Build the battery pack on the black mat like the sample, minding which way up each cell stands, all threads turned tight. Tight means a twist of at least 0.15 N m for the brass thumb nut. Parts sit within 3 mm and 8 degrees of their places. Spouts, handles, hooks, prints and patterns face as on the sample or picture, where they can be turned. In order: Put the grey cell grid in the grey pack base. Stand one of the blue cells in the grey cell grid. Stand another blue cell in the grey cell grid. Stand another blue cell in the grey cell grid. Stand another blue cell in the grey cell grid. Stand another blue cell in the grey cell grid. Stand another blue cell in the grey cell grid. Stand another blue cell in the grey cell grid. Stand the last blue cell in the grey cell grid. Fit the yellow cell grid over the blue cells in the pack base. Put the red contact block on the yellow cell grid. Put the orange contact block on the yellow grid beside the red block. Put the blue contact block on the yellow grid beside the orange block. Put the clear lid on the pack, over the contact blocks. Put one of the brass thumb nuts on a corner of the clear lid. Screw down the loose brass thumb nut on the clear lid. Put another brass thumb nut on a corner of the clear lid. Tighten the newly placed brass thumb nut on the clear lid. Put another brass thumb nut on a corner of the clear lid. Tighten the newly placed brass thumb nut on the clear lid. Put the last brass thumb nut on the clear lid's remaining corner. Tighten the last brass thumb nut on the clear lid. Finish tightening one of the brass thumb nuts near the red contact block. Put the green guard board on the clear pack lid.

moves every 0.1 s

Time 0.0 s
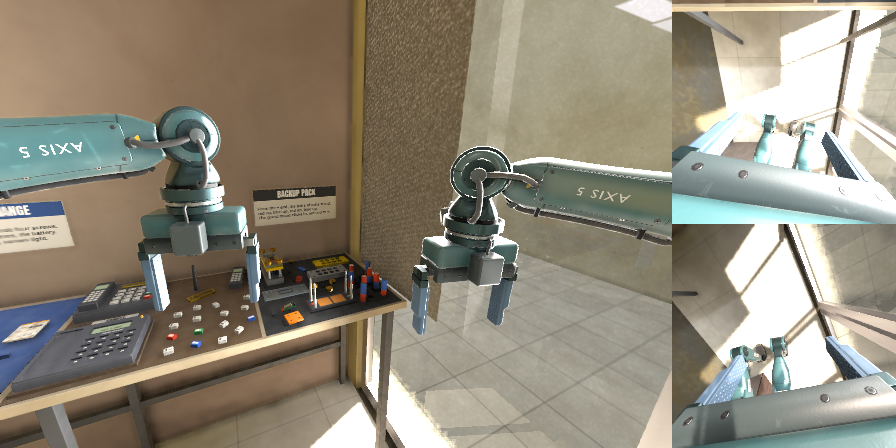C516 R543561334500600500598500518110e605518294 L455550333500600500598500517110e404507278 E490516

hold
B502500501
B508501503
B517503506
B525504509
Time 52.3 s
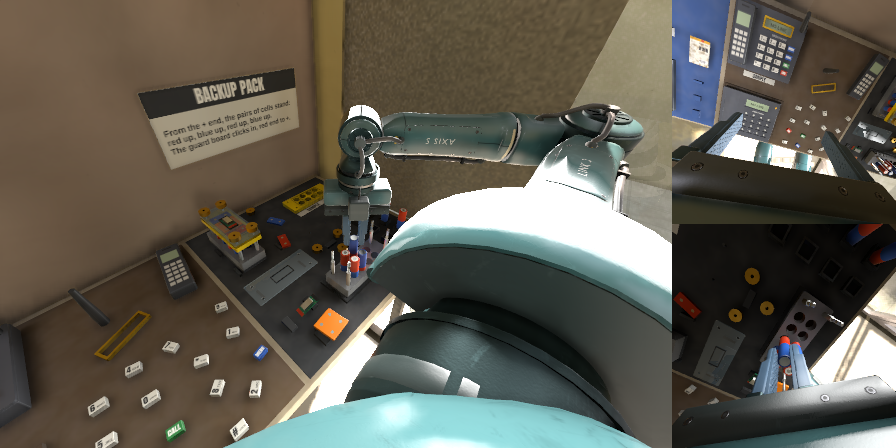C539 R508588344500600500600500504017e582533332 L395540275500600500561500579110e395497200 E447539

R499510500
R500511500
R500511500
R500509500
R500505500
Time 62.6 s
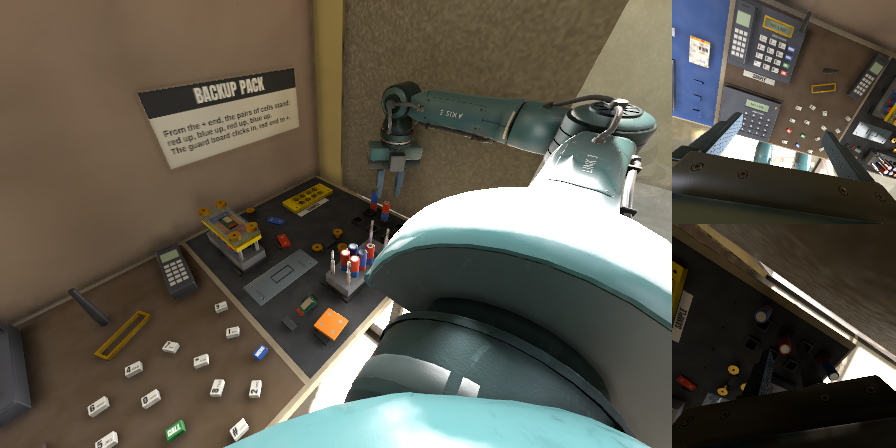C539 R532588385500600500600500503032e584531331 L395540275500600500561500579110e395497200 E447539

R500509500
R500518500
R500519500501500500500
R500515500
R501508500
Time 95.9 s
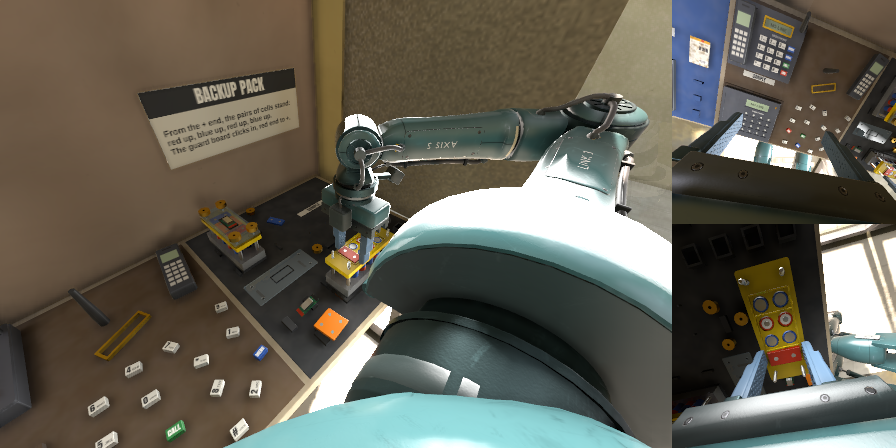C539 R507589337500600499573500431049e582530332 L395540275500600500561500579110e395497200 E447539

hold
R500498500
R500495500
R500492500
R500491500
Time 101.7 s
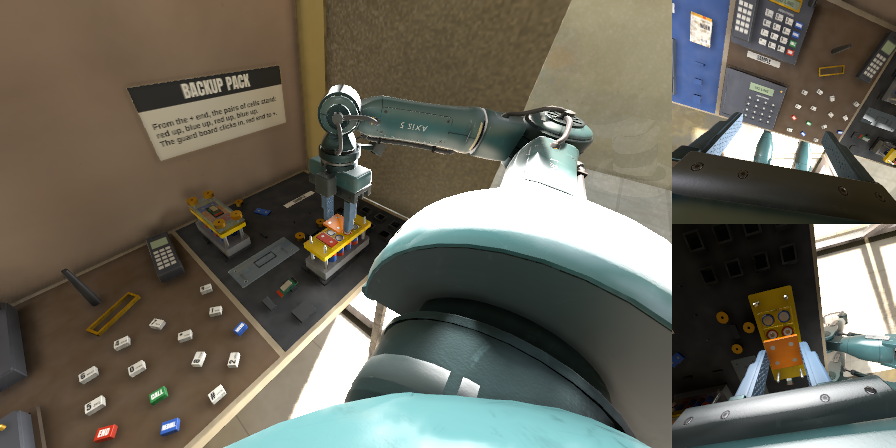C540 R502588353499600499574500433043e576540340 L398545273500600500560500580110e398501199 E447539

R501512502
hold
hold
hold
hold
R499505500
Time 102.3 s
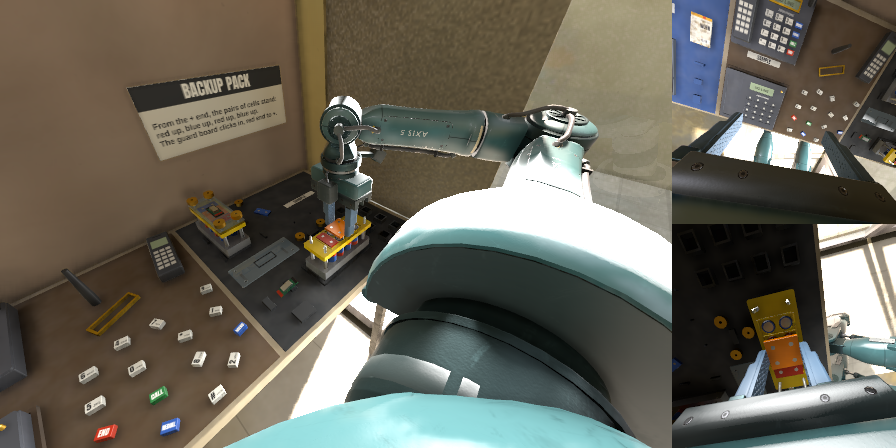C540 R503591353499600500574500433043e577540340 L398545273500600500560500580110e399501199 E447539

R499510500500501500500
R499508500
R500502500
hold
hold
R500500500
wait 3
R500500500500500500510
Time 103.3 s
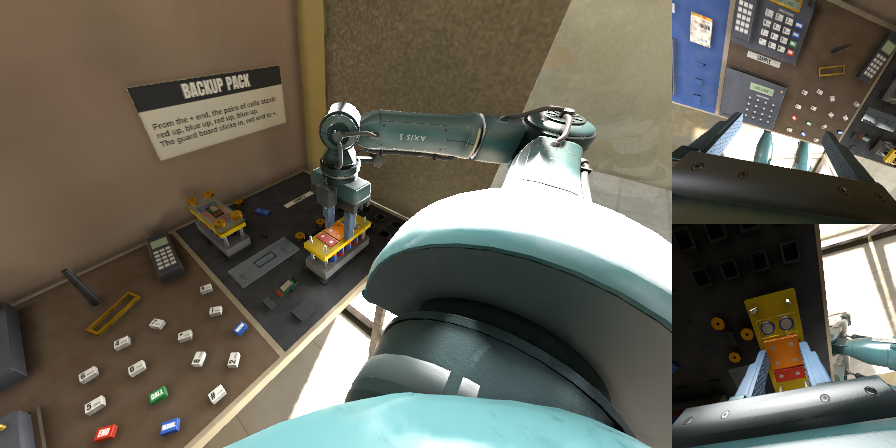C540 R502593353499600500573500432043e577540340 L398545273500600500560500580110e399501199 E447539

R500500500500500500506
hold
hold
R500498500
R499492501
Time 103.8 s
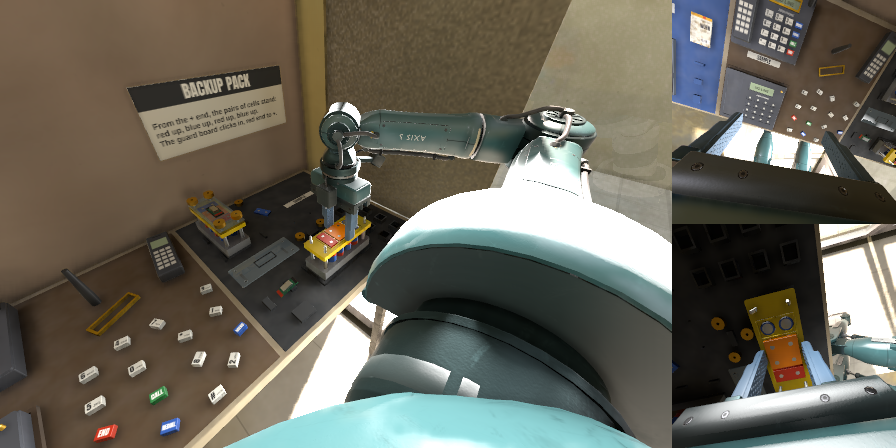C540 R503593353500600500573500432049e577540340 L398545273500600500560500580110e399501199 E447539

R495488504500499500500
R485491511500497500500
R475496520500494500500
R466498527500492500500
R461499530500491499509
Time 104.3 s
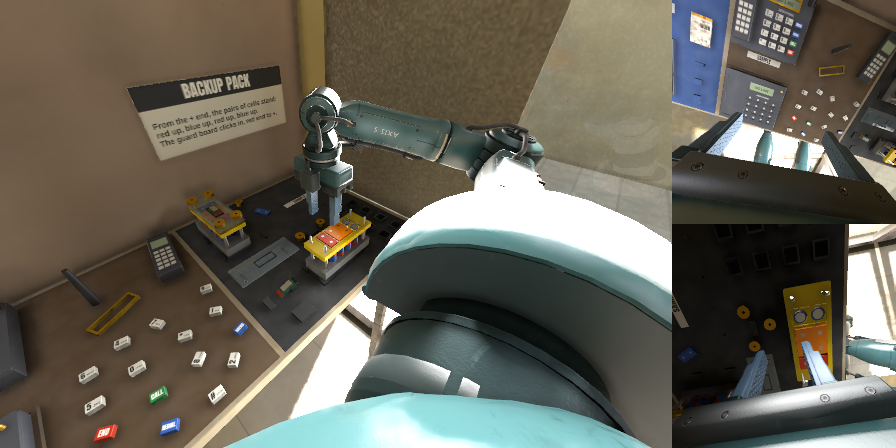C540 R494589360499600500578500437049e564550347 L398545273500600500560500580110e399501199 E447539

R460500531500491500500
R460501531501491500500e453508512
R460500531501491500500e455497510
R460500532501490500500e455494507
R460505533501490500500e455495503
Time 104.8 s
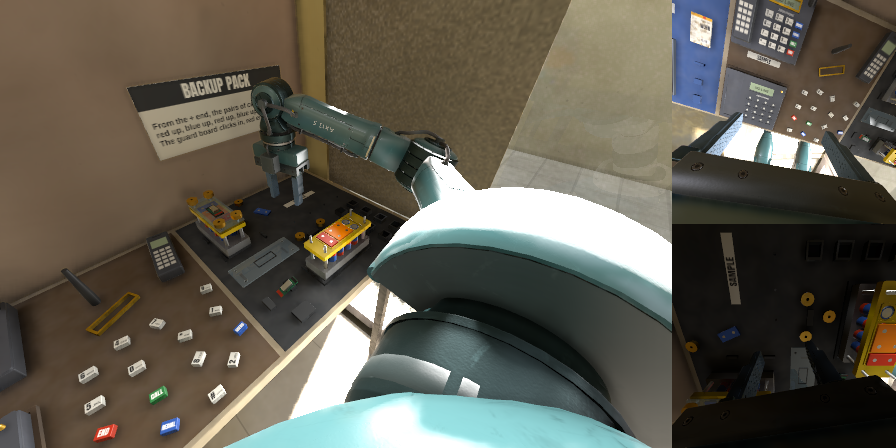C540 R470589379500600499589499454058e537555353 L398545273500600500560500580110e399501199 E447539

R460514532501491501500
R460529532501491501500
R465536529501492500500
R476529521502494500500
R487518512502497501500
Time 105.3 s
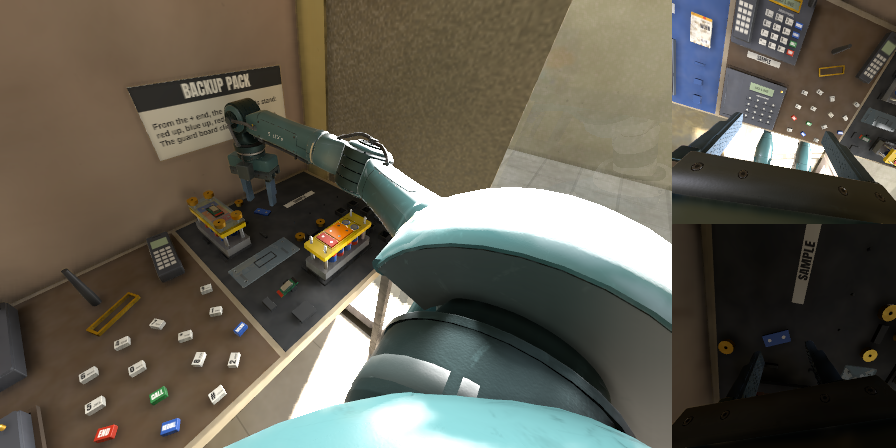C539 R450600393501600499594499467058e510552350 L396542273500600500561500579110e396499199 E447539

R495508506
hold
hold
hold
hold
R500509500500499500500
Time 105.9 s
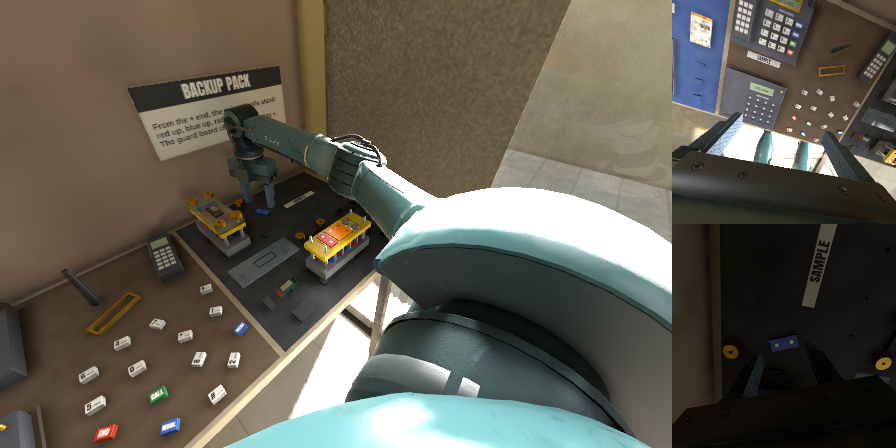C540 R449605395500600500595500468058e510555350 L398545273500600500560500580110e399501199 E447539

R500518501
R500518501
R500512500
R500506500
R500502500500500500475
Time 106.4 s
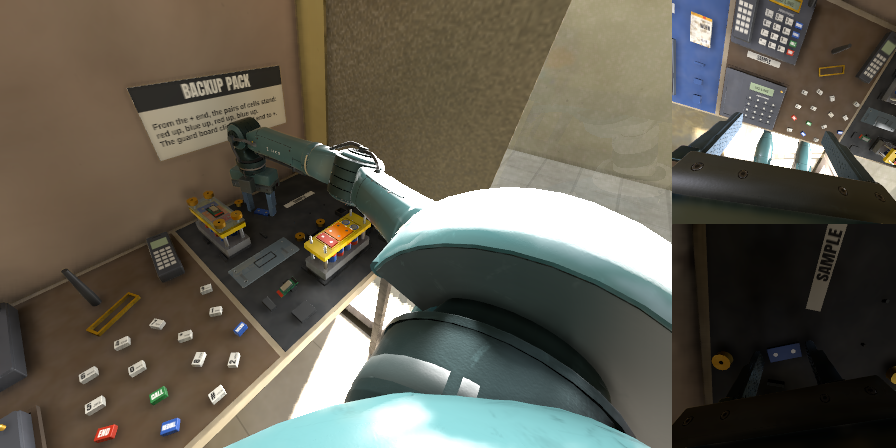C540 R450612395500600500595500469058e509558350 L398545273500600500560500580110e399501199 E447539

hold
hold
hold
R500499500
R501493500
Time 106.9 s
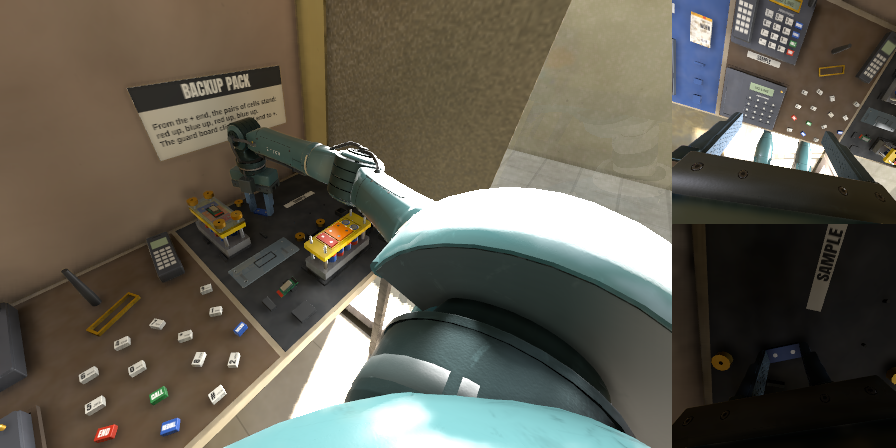C540 R450612395500600500595500469043e509558350 L398545273500600500560500580110e399501199 E447539

R501484499
R506470497500501500500
R513457493500503500500
R525455485500505500500
R537461478500507500500
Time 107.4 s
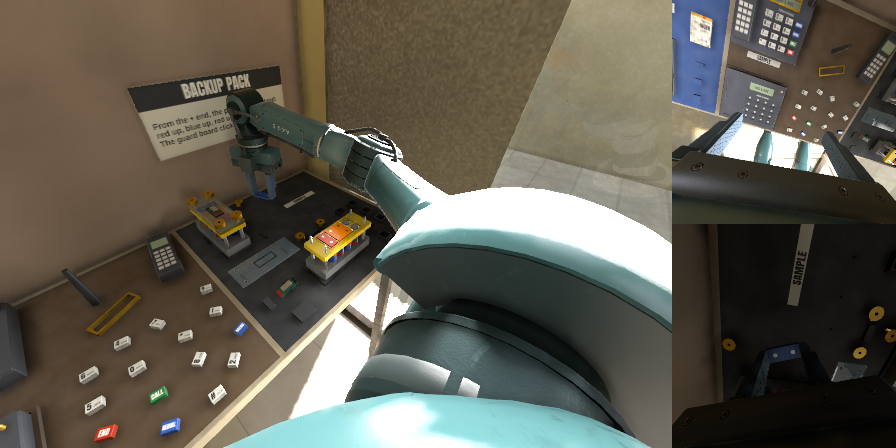C539 R452594392500600501594501466043e518550352 L396542273500600500561500579110e396499199 E447539

R543476475499509500500
R544491474499509499500
R544499474499509499500
R544501474499509500500
R545501473498509500500
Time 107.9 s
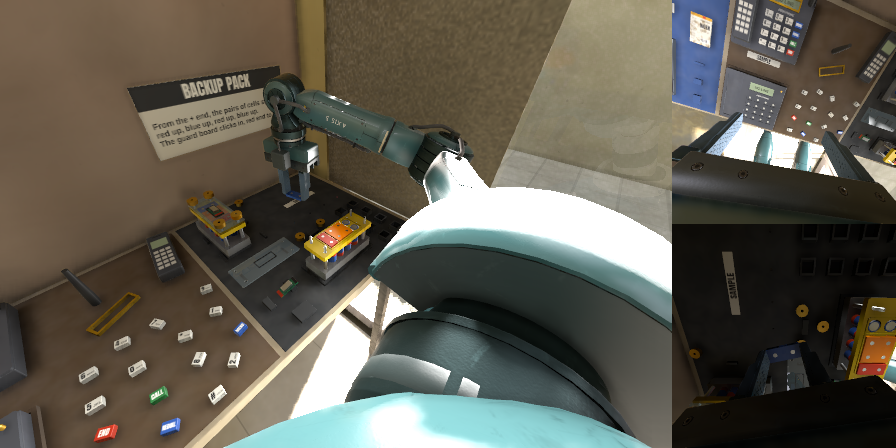C539 R476585378500600501587501451043e547549351 L396542273500600500561500579110e396499199 E447539

R544501473498509500500
R544501474499510500500
R543501475499510500500
R539502477499508500500
R533504480499507499500
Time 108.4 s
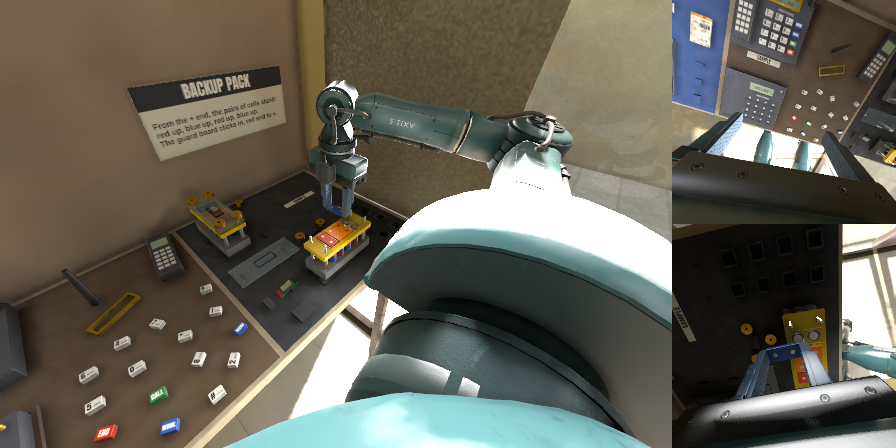C540 R503588364499600501577501436043e575542341 L398545273500600500560500580110e398501199 E447539

R520509488
R508512495500501500500
R502509499
hold
hold
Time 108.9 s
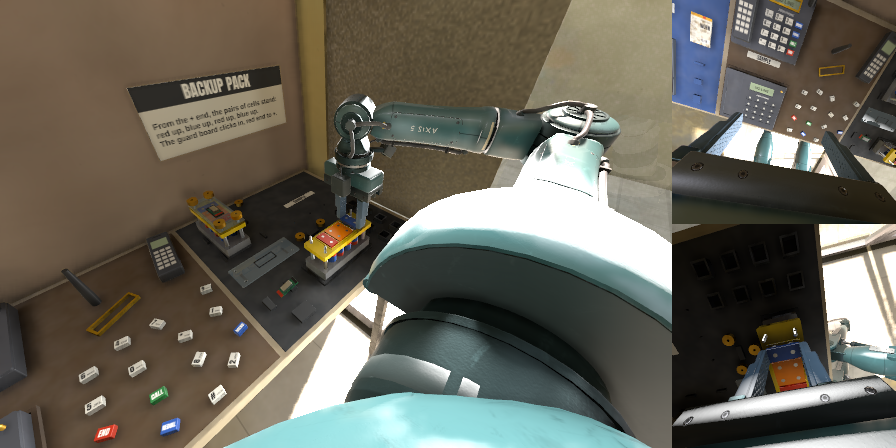C540 R509592360500600500574500433043e581538337 L398545273500600500560500580110e399501199 E447539

hold
hold
R500504500500501500500
R500507500499502500500
R500506500
hold
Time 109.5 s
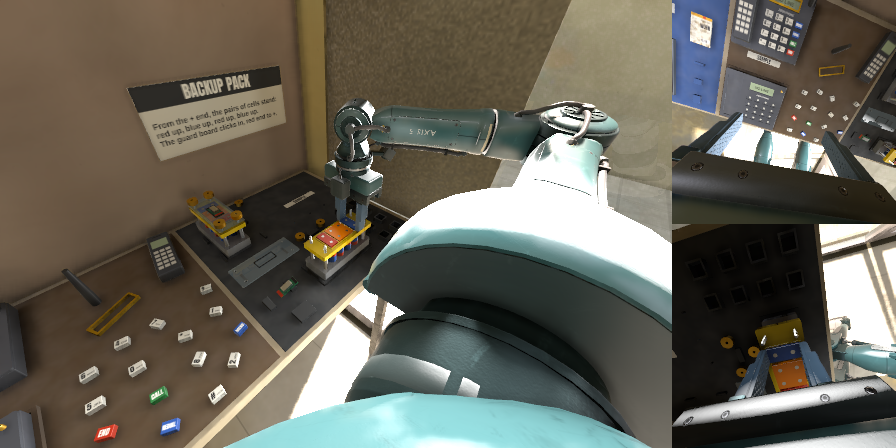C540 R509594360500600500573500432043e580538337 L398545273500600500560500580110e399501199 E447539

hold
R500500500
hold
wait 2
R500500500500500500510
R500500500500500500506
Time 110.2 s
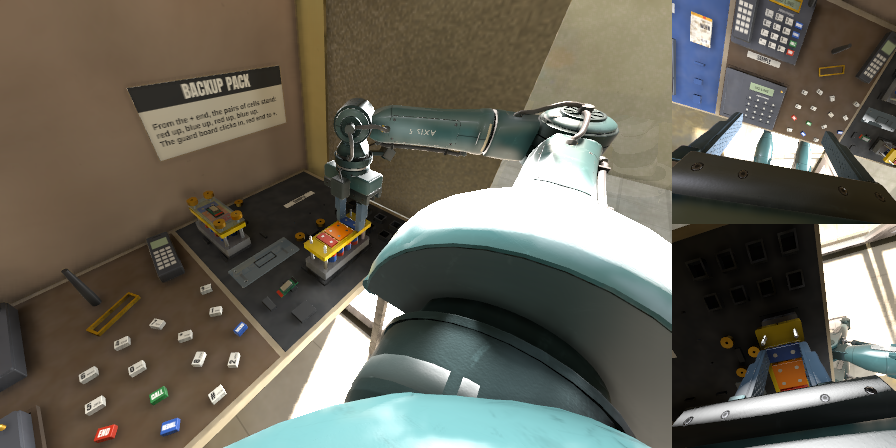C540 R509594360500600499573500432043e580538337 L398545273500600500560500580110e399501199 E447539

hold
hold
R500497500
R500490499
R493484498
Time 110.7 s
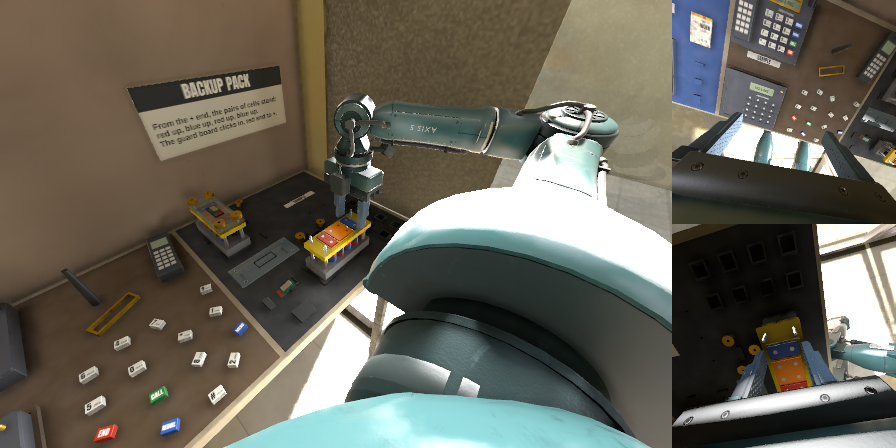C539 R507589359500600499573500431049e579536336 L396542273500600500561500579110e396499199 E447539

R479483495
R464488491
R453495489
R448498488500499500525
R447500488
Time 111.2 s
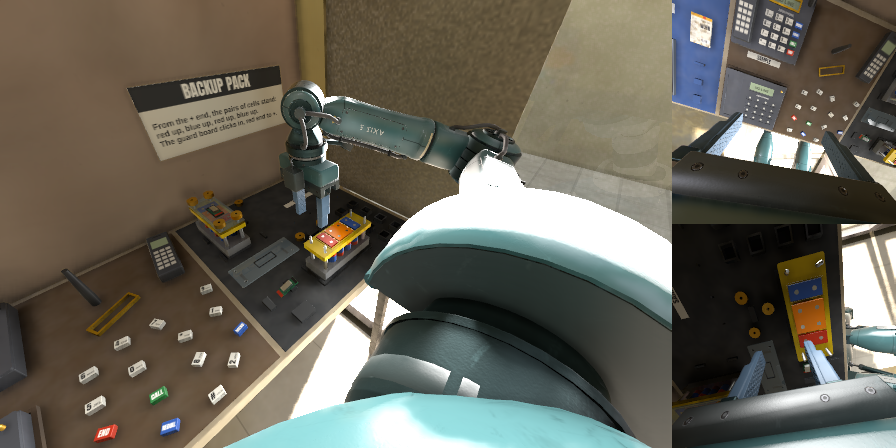C539 R487584354500600499573499432055e559547347 L396542273500600500561500579110e396499199 E447539

R447502487e446514515
R448506487e449504511
R454514489e459502506
R469532493e477505502
R484541496e491510499
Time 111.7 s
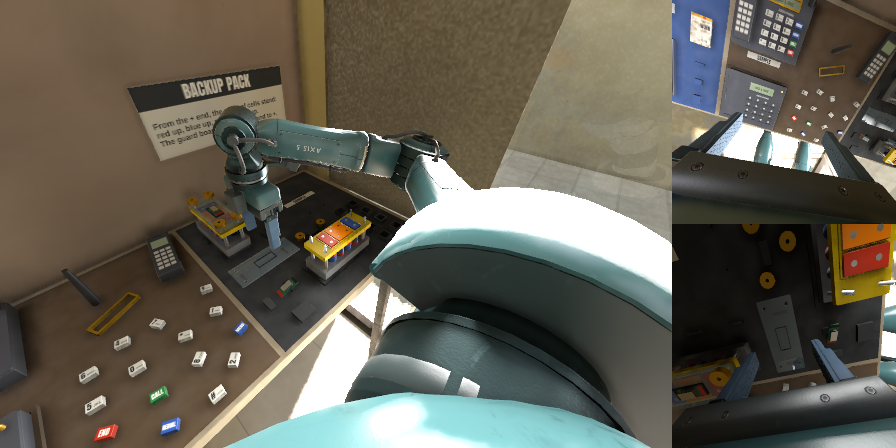C540 R463596349501600499574499432074e537554354 L398545273500600500560500580110e399501199 E447539

R494533499
R499520500
R501509500
hold
R500500500
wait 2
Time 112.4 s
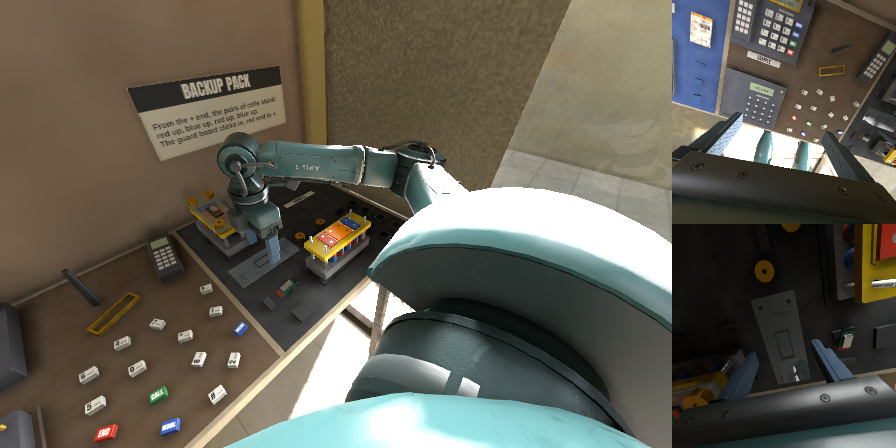C540 R462604349500600499574500432074e536558353 L398545273500600500560500580110e399501199 E447539

R500509499501500500500
R500518499501499500500
R500519500
R500514500
R501507500
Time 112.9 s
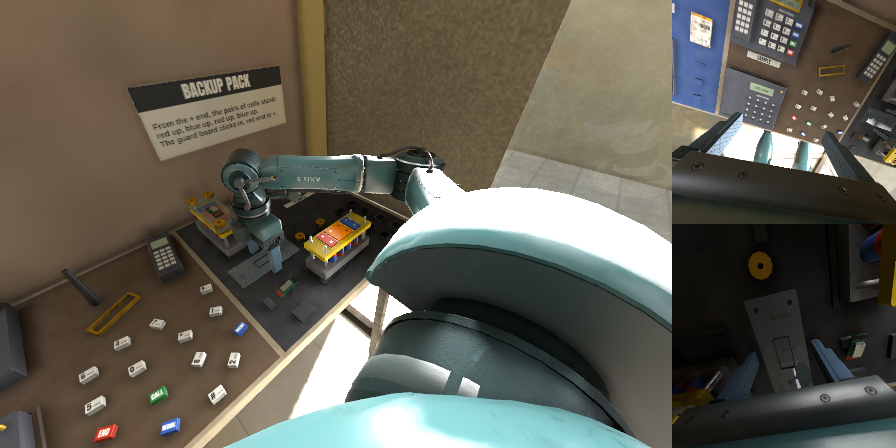C539 R460609348500600500574500433074e535557351 L396542273500600500561500579110e396499199 E447539

hold
R500500500
R500500500500500500475
hold
hold
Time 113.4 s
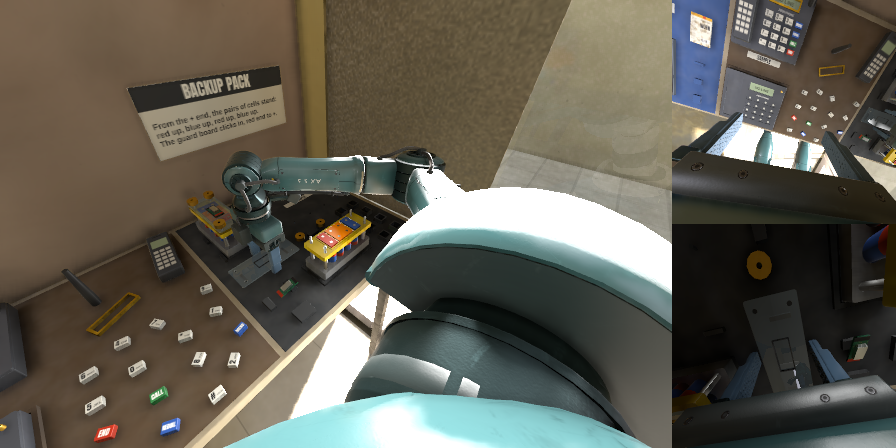C540 R462612348500600500574500433063e537560352 L398545273500600500560500580110e399501199 E447539

hold
hold
hold
R500499500
R500493500
R500484499
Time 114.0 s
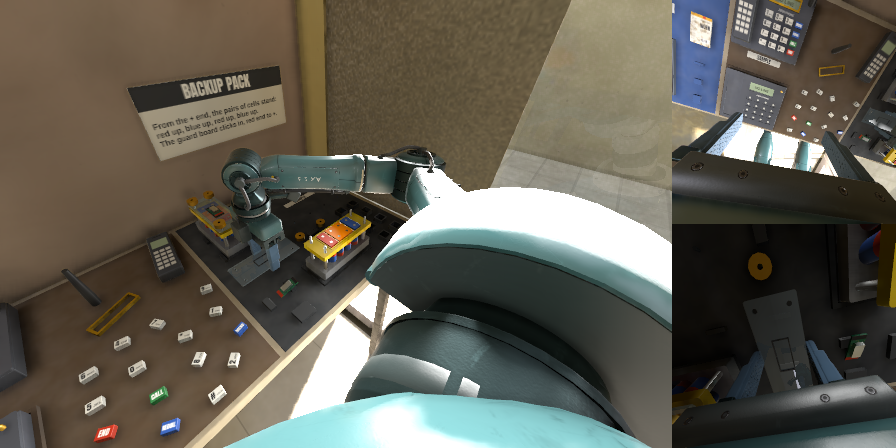C539 R460607348500600500574500433059e535557351 L396542273500600500561500579110e396499199 E447539

R500469499
R502456500
R511453501
R522457502
R535472504
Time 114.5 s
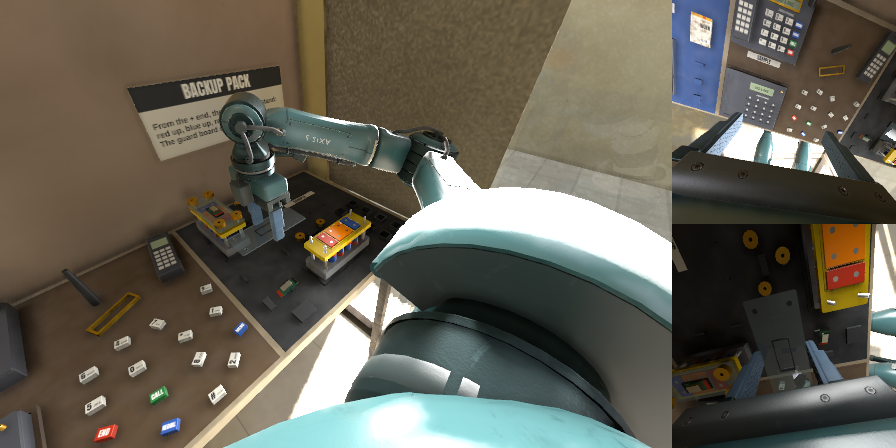C539 R465586348500600500574501433059e538550352 L396542273500600500561500579110e396499199 E447539

R545488506
R545497506
R538501504500501500500
R523506502
R509510501
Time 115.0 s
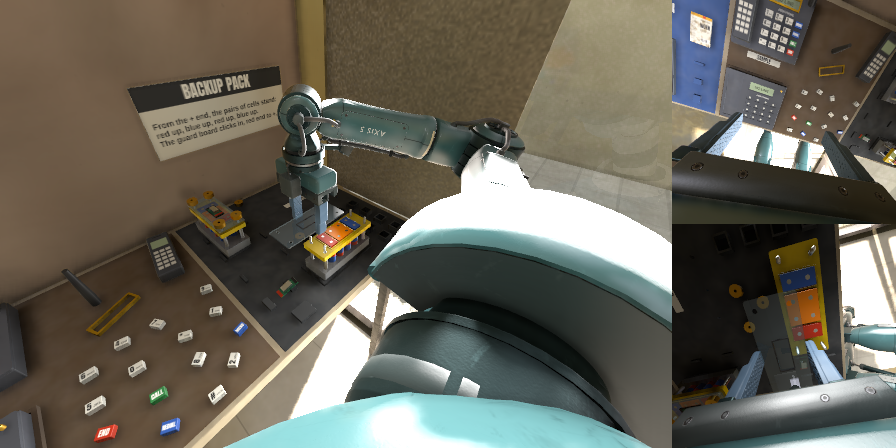C540 R487587351499600501574501432059e561547349 L398545273500600500560500580110e398501199 E447539

R502508501
hold
hold
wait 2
R507500501
R517500502
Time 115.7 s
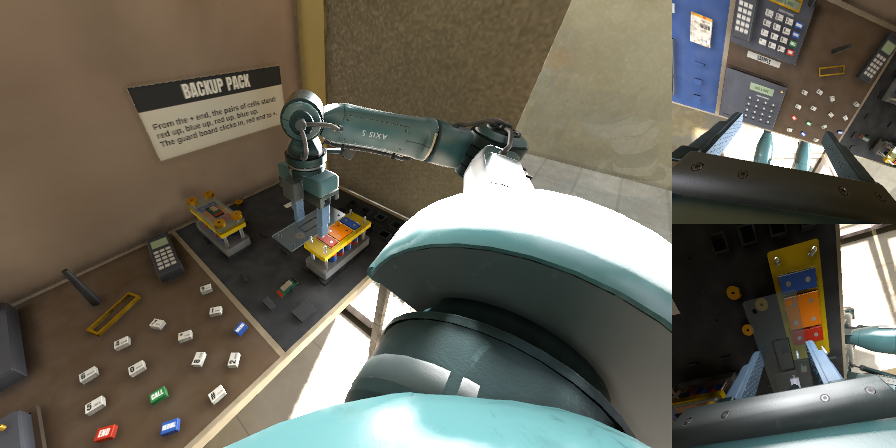C539 R487586351500600501573501432059e562544346 L396542273500600500561500579110e396499199 E447539

R528500504499500500500
R534501505
R526502504
R513504501
R504503500
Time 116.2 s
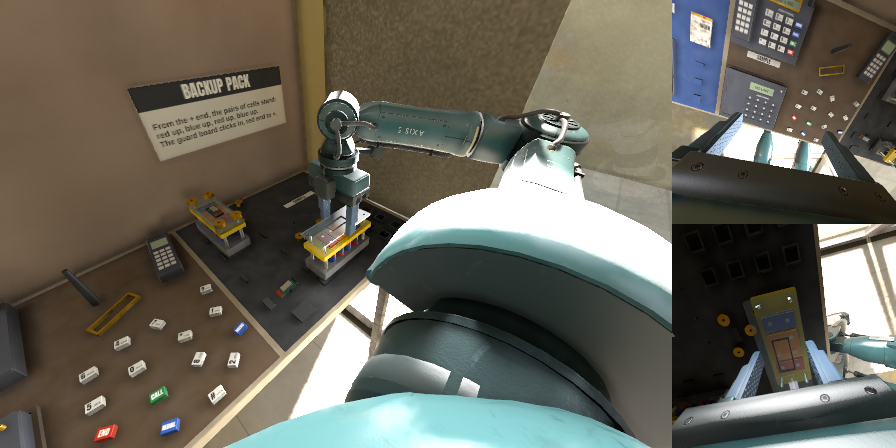C540 R502590354500600500574500432059e576542340 L398545273500600500560500580110e398501199 E447539

hold
hold
R500501500
R500504501
R500505500
R500505500
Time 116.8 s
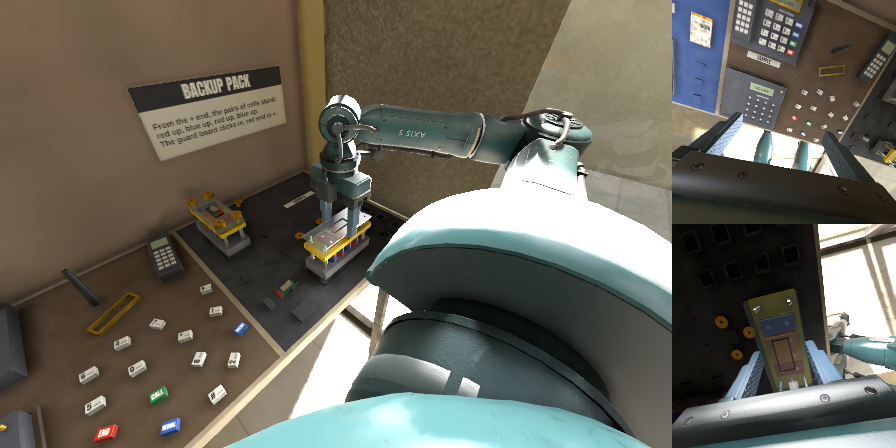C540 R502591354500600500574500433059e577541340 L398545273500600500560500580110e398501199 E447539

R500506500
R500506500
R500506500
hold
R500500500
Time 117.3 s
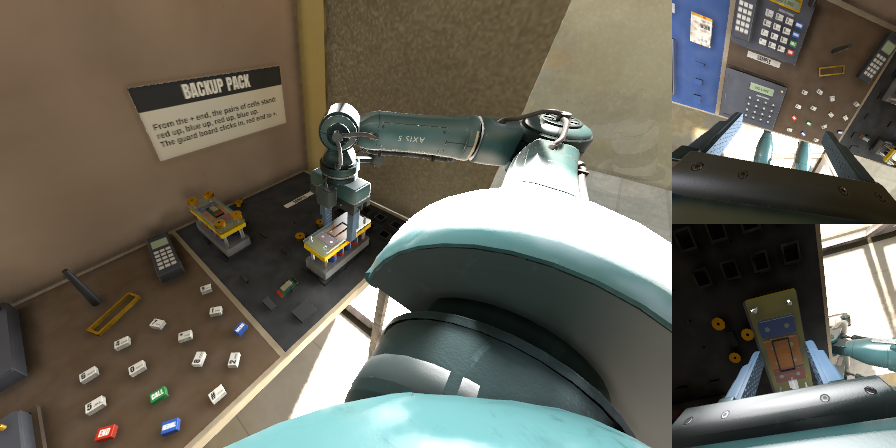C540 R502594354500600500574500432059e577541340 L398545273500600500560500580110e399501199 E447539

hold
hold
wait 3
R500500500500500500510
R500500500500500500506
hold
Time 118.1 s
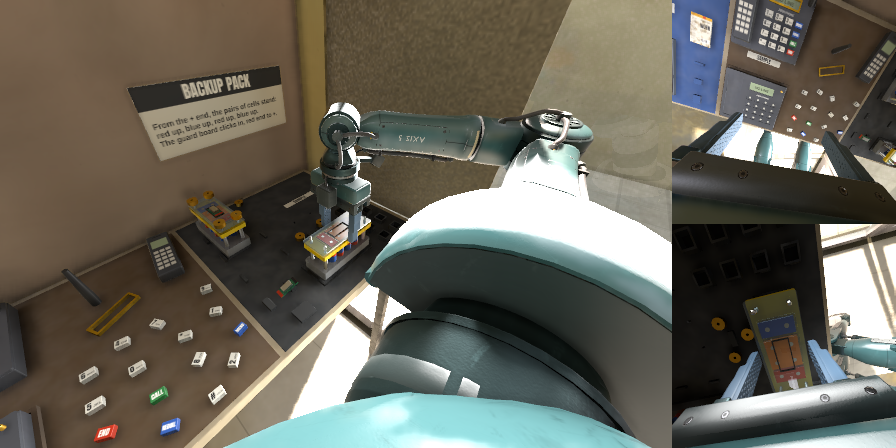C540 R502594354500600500574500432065e577541340 L398545273500600500560500580110e399501199 E447539

hold
R500499500
R499493501
R498486502500499500500
R488487508501493499500
R476493516502486498500
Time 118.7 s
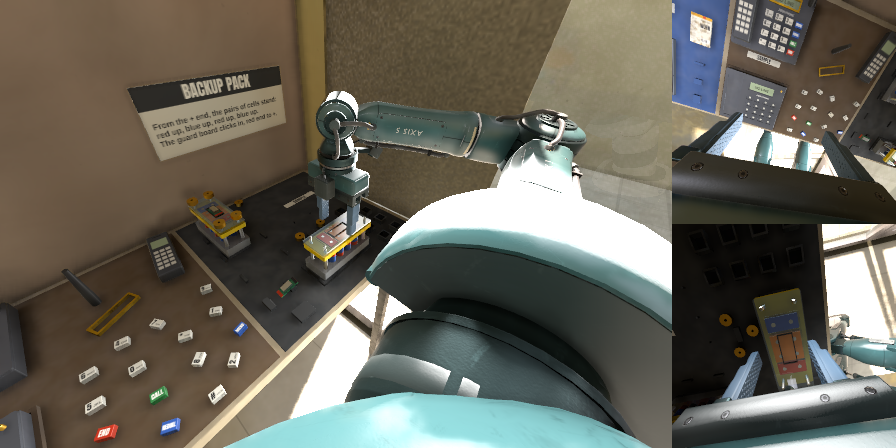C540 R500589355500600500577500436065e574543342 L398545273500600500560500580110e398501199 E447539

R465498525503480498500
R459499530504476498466
R456499532505474498500
R455500532505474498500
R455500532505474499500
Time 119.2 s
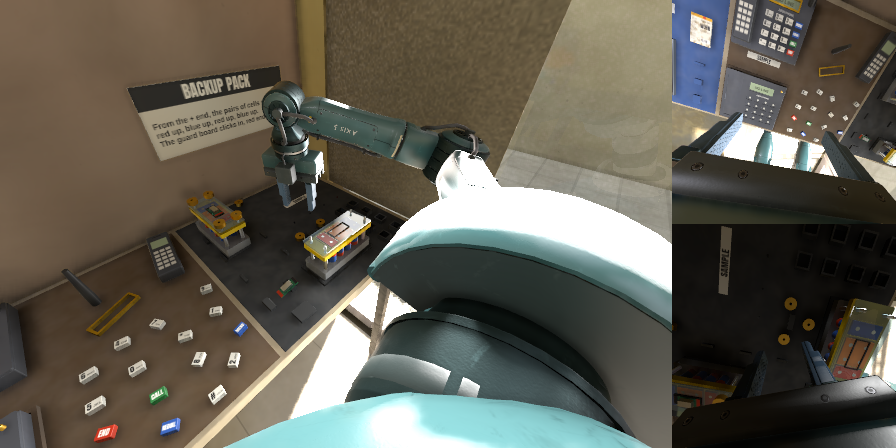C540 R478589371502600508597500476044e548552352 L398545273500600500560500580110e399501199 E447539

R455500532506474500500
R454500532506474500500
R453500533506474501500
R454502533506474502500
R454507532506475502500
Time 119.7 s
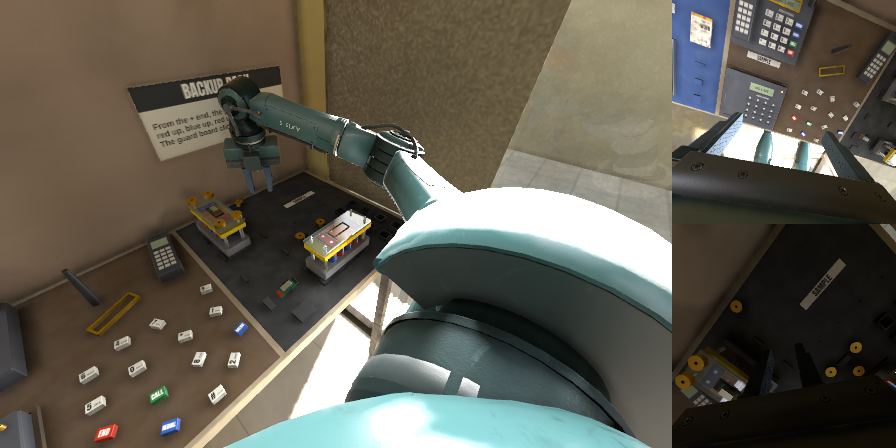C539 R451586388496599517597500524031e522549352 L396542273500600500561500579110e396499199 E447539

R453523532506475502500
R454538531505475503500
R465537525504480503500
R478525516504488502500
R490512509503494501500
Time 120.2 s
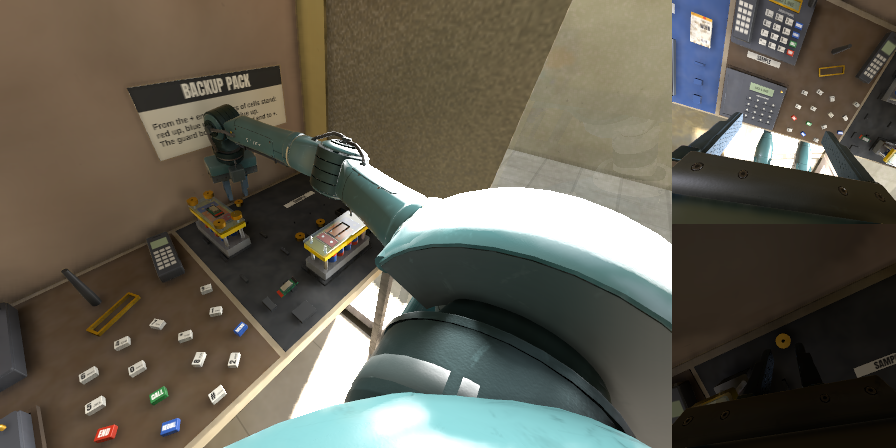C539 R431601401485597520581500559031e500551346 L396542273500600500561500579110e396499199 E447539

R497504504
hold
hold
hold
R502508500
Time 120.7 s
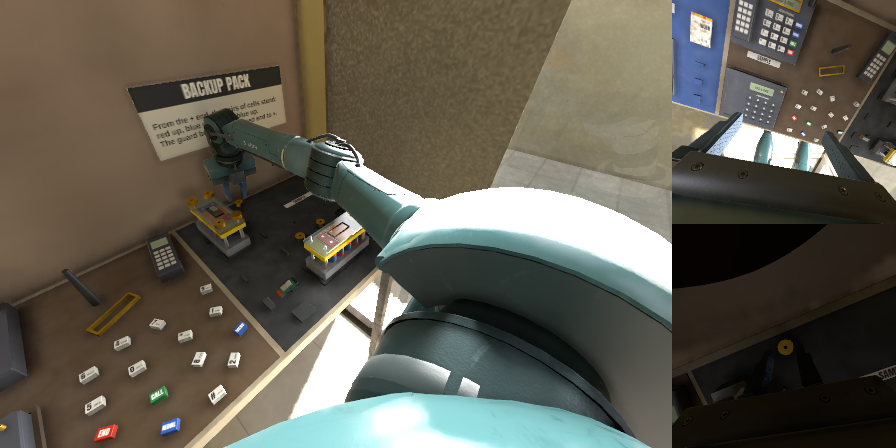C540 R431605403484597521579500561031e500554347 L398545273500600500560500580110e399501199 E447539

R503515499
R501515500
R499512502
R499507501
R500502501500500500482
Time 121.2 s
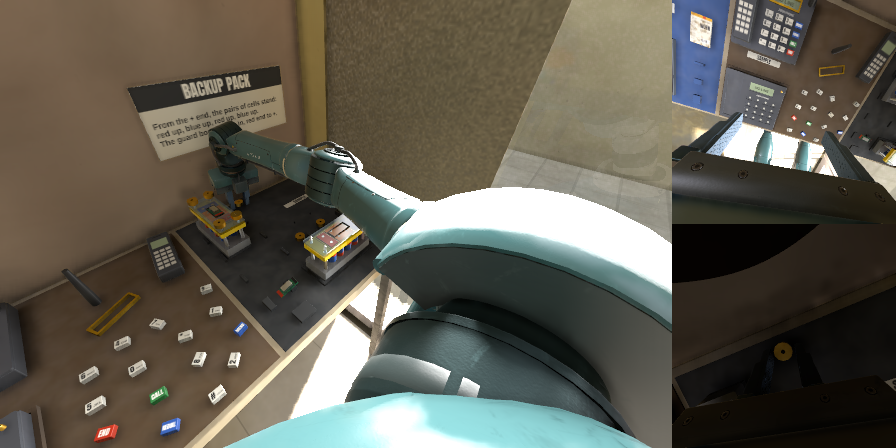C539 R430609402485597520580500561031e498554345 L396542273500600500561500579110e396499199 E447539

hold
R500500500
hold
R500499500
R500493500
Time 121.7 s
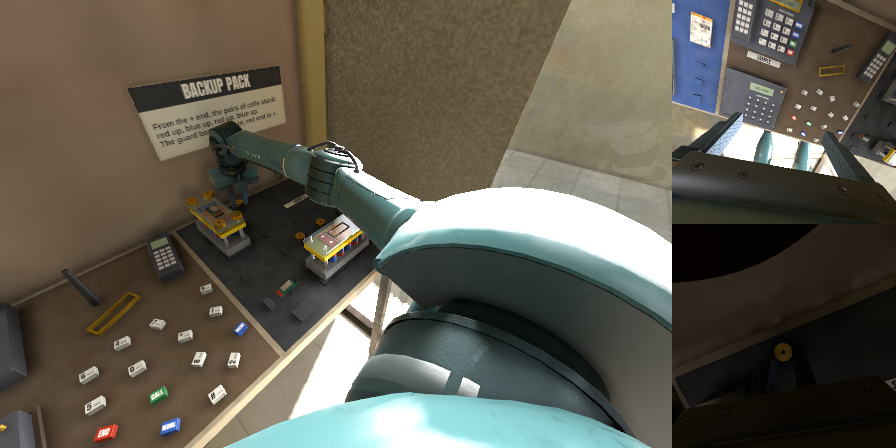C540 R432612403484597520579500561022e500557346 L398545273500600500560500580110e399501199 E447539

R501483499
R505468495500499500500
R511457490500497500500
R520454480500495500500
R529458471500493500500
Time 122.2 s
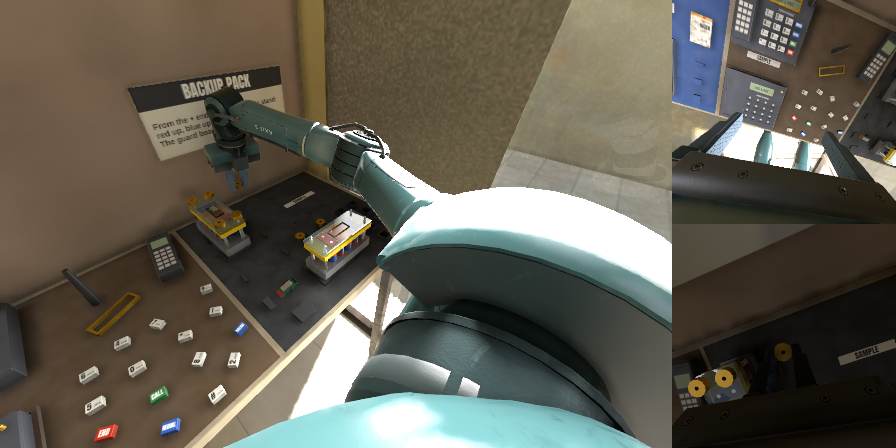C539 R437589396483596521576500565022e509549350 L396542273500600500561500579110e396499199 E447539

R534471466499491500500
R536485464499491500500
R536495464499491500500
R537500463499490499500
R536502463499490499500
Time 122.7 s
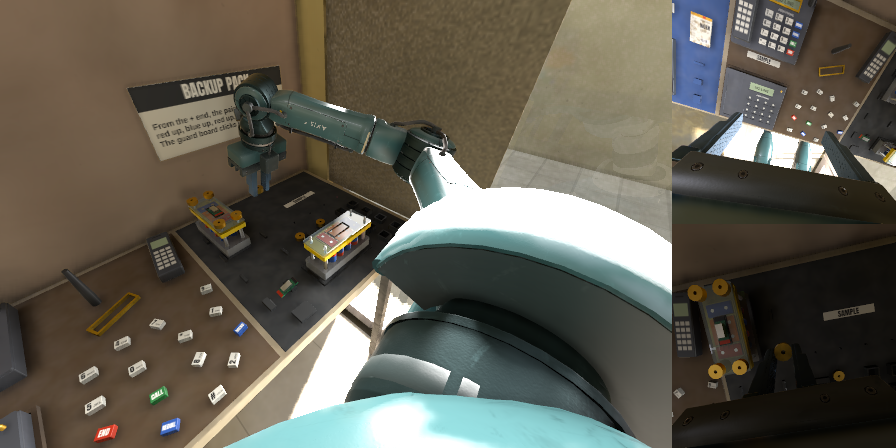C540 R458585377479596517563500578022e538551354 L398545273500600500560500580110e398501199 E447539

R536501463499490500500
R536501463499490500500
R536502463499490499500
R536502463499490499500
R536501463500491500500
